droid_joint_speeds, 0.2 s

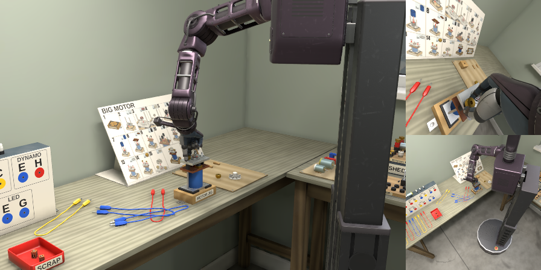R joints 77 26 -143 92 -114 71 1, 382 -247 149, 0 0 -100, -10 -99 0, 7, tips 13 25 104, 13 52 105, 5 36 58, -8 34 52, -17 33 47. Torso joints 926. Base. Camera 84 1118 599, 17 -95 -26, -98 -18 0

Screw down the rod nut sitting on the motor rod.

[-0.22, 0.12, 0.61, -0.78, 1.28, 0.23, 0.32, 1.00, 0.000, 0.000, 0.000, 0.000, 0.000, 0.000, 0.000, 0.000, -0.008, 0.000, 0.000, -0.007, -0.004, 0.000, -0.006, 0.000, 0.000, 0.000, 0.00]
